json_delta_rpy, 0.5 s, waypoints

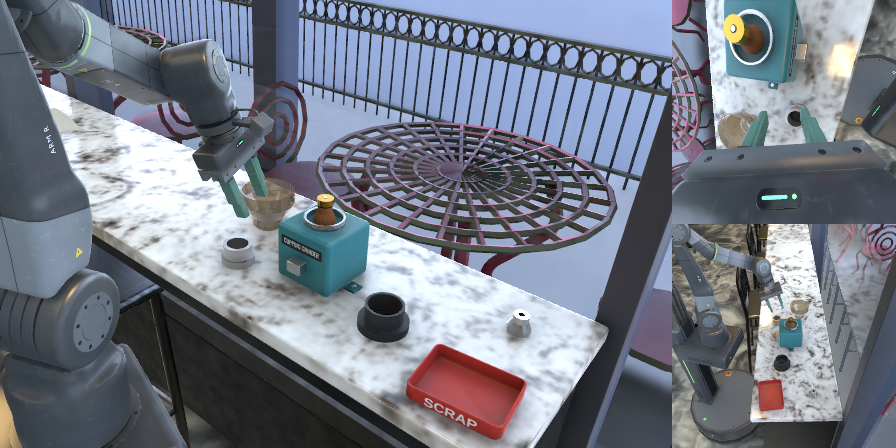R 387 108 129, 31 -7 -95, -85 -45 -25, 46. Camera -8 -663 574, 52 70 -49, 82 -57 4

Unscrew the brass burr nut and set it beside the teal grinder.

{"arm": {"position": {"x": 58.0, "y": -48.7, "z": 42.3}, "rotation": {"roll": 8.4, "pitch": 13.2, "yaw": -54.9}}}
